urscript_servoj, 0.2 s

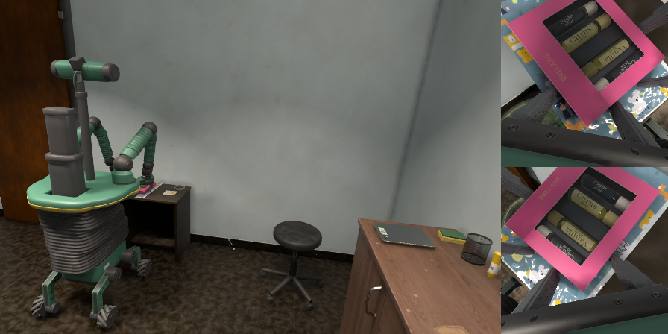R joints 13 50 18 119 125 6 2, 493 -94 548, 28 31 -91, 77 -64 2, 88. L joints -11 50 1 116 110 15 32, 495 40 545, 27 -31 -91, -78 -63 -2, 93. Torso joints 400. Base. Camera -1497 -1129 1453, 95 11 -30, 13 -99 6
servoj([0.2222, 0.8791, 0.3183, 2.0703, 2.1886, 0.1041, 0.0275]) # right
rq_move(50) # right
servoj([-0.1930, 0.8663, 0.0128, 2.0224, 1.9246, 0.2624, 0.5499]) # left
rq_move(40) # left
set_torso([0.400])
set_base([0.000, 0.000, 0.0000])

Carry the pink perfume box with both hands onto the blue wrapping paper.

servoj([0.2461, 0.9045, 0.3562, 2.0567, 2.1607, 0.0880, 0.0230]) # right
rq_move(55) # right
servoj([-0.1806, 0.8756, 0.0323, 2.0128, 1.8934, 0.2733, 0.5625]) # left
rq_move(45) # left
set_base([0.000, 0.000, 0.0001])
